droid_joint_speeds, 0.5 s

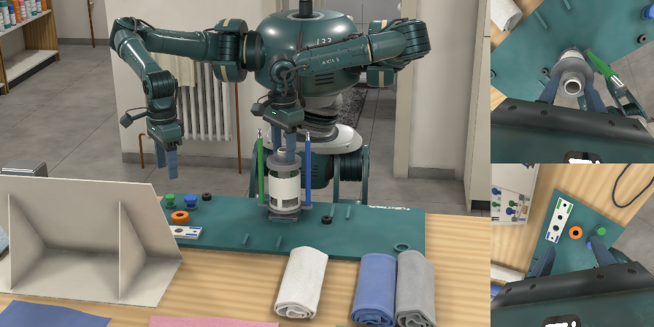R joints 116 44 -120 88 -71 79 -92, 512 -266 165, 0 1 -100, -77 -64 -1, 66. L joints 112 14 -105 94 111 -79 30, 428 3 184, 0 0 -100, -72 -70 0, 46. Torso joints 413. Base. Camera 2061 303 886, -89 -22 -40, -22 98 -4

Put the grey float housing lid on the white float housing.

[0.00, 0.00, 0.00, 0.00, 0.00, 0.00, 0.00, 0.40, -0.05, -0.01, -0.08, 0.02, -0.05, 0.10, 0.02, 0.67, 0.001, 0.000, 0.000, 0.000]
